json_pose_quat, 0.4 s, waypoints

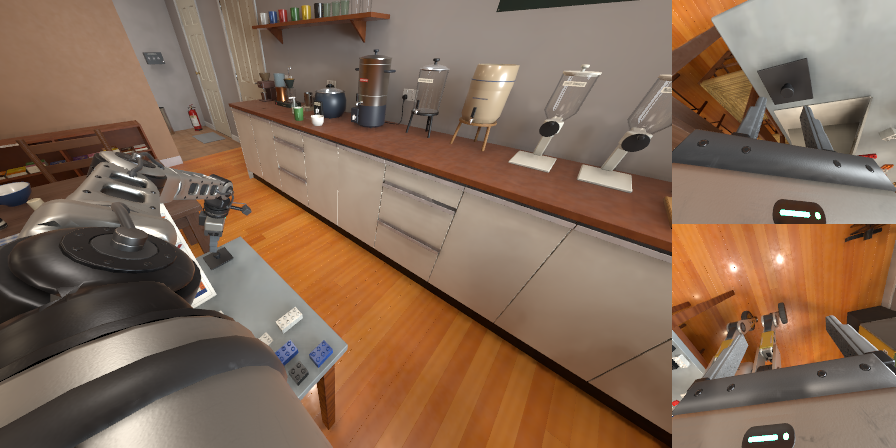R 272 -260 260, 0 0 -100, 0 -100 0, 110. L 204 733 75, -29 17 -94, -50 -86 0, 48. Base. Head 45 38. Camera 101 61 581, 56 56 -61, 71 -71 0
{"right": {"position": [0.272, -0.260, 0.260], "rotation": [0.000, -1.000, 0.000, 0.000], "gripper": 0.110}, "left": {"position": [0.204, 0.733, 0.075], "rotation": [0.043, -0.951, 0.257, 0.166], "gripper": 0.048}, "base": [0.000, 0.000, 0.000], "head": [0.786, 0.662]}

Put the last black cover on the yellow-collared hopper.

{"left": {"position": [0.195, 0.734, 0.028], "rotation": [0.047, -0.952, 0.254, 0.163]}}
